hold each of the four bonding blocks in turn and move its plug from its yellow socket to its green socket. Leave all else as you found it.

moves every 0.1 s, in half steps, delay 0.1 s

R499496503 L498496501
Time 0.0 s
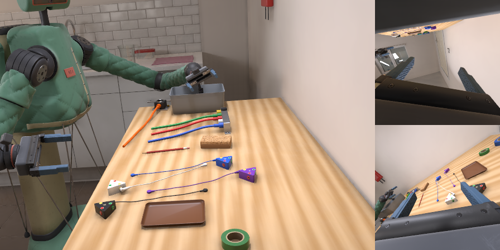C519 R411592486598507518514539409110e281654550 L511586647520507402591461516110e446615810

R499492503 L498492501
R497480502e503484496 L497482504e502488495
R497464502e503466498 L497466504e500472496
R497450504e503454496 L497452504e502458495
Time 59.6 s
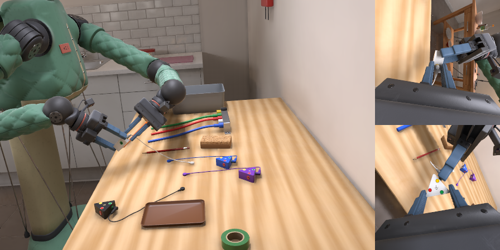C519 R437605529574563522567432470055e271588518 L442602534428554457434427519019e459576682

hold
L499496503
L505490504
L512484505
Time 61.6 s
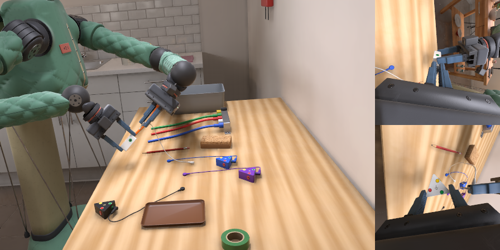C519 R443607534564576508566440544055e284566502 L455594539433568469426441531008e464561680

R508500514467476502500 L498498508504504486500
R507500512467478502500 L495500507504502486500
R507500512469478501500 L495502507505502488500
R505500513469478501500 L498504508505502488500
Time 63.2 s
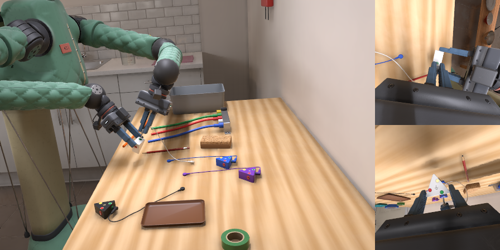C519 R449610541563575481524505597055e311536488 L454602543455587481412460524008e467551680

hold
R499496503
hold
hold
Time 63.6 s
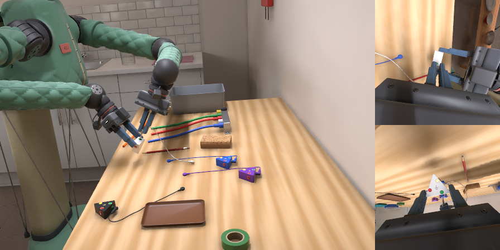C519 R449610542563575481524505597055e311536488 L453602543455587481412460524008e467551680

L497498504
hold
L499496503
hold
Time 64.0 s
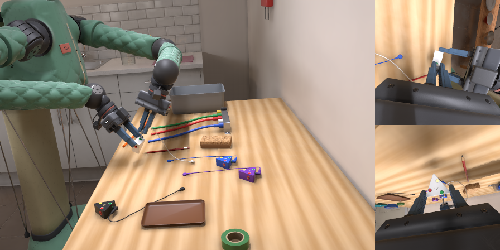C519 R449610542563575481524505597055e311536488 L453602543455587481412460524008e467551680

hold
hold
hold
hold
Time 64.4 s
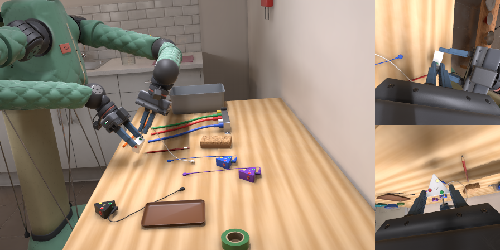C519 R449610542563575481524505597055e311536488 L454602543455587481412460524008e467551680

hold
hold
L497498504502498499500
L497500506
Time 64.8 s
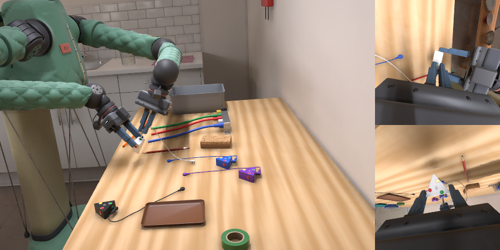C519 R449610542563575481524505597055e311536488 L454602543455587481412460524008e467551680

L496504505502500499500
L495508503
L492510502
L491512505
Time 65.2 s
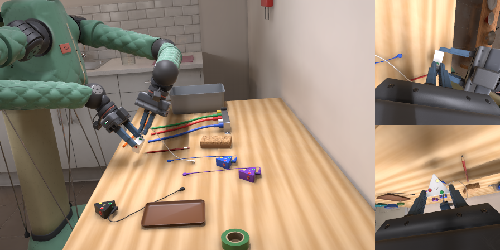C519 R449610542563575481524505597055e311536488 L453603543456588482411460523008e467551680

L493508504
hold
hold
hold
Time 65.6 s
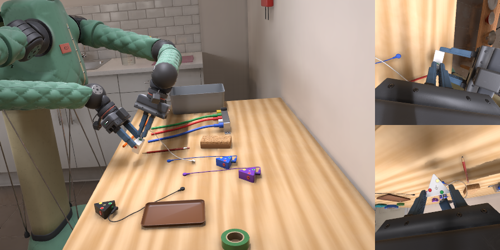C519 R449611542563575481523505597055e312536488 L452605543456588482411460523008e467552680

L490512503501500502500
L487524505
L484528504500500504500
L485524506e489516484
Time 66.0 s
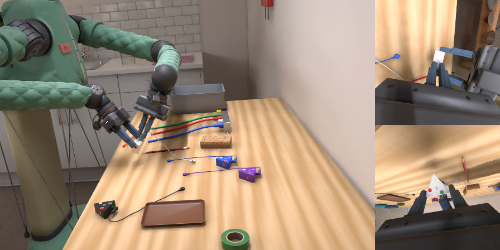C519 R449611542563576481523505597055e312535488 L452607543455587482412459523008e466554680

L487522505
L490512503
L497496502501502497500
L503482501502502495500
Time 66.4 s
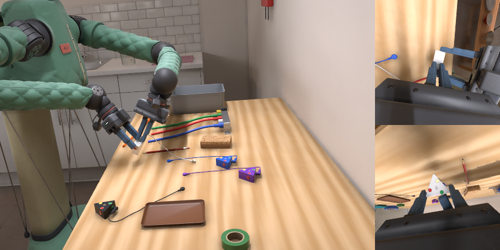C519 R449612542562576481523505597055e312535487 L451609543454587481412458523008e466555681

L501482502
L499490503
hold
hold
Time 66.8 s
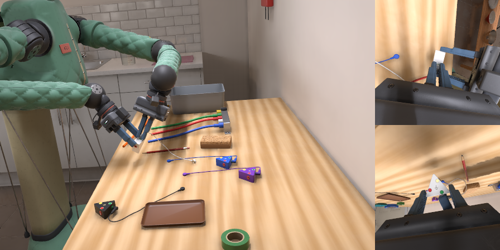C519 R449610542564575481524504597055e311537488 L451607543456588482411460523008e466553680

hold
hold
L499494503500500500511
hold
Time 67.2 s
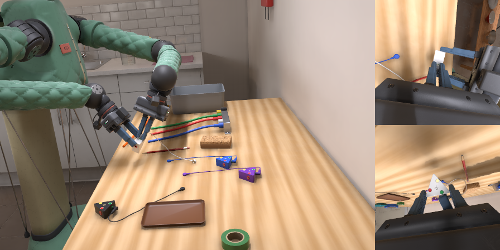C519 R449610542564575481524504597055e311536488 L451607543456588482411460523008e466553680

hold
hold
L503488505
L511470508
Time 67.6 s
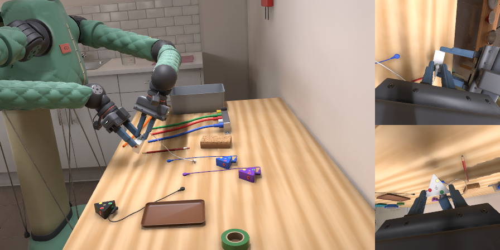C519 R449610542563575481524505597055e311536488 L452606543455588482412460523019e466553680

R496496497502506499500 L520452512
R495496491508514498500e506490499 L526440513e503470498
R494496485514522497500e500498500 L527438515e503468498
R492496482517528497500 L521448513e501476493
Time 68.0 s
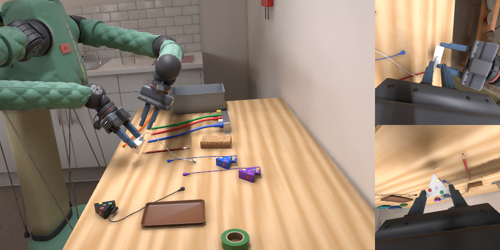C519 R449610540563575480530501595055e311536488 L456597545456588482411460523019e468549682

R492496477520532498500 L515464510
R492496477521532497500 L507482505
R490498478521532497500
R491498480520532495500 L497496502
